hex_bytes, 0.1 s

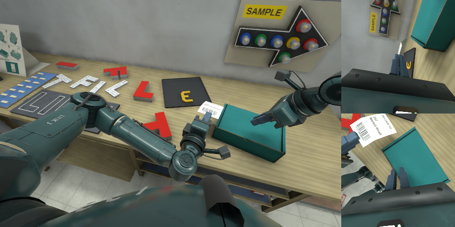R 284 352 308, -31 88 35, 76 0 65, 10. L 128 360 334, 47 7 88, -4 100 -6, 0. Base. Head 15 46. Camera 508, 0 72 69, 100 0 0

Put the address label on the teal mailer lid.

800800800800800800E84800800800800800800FFF800757800800800
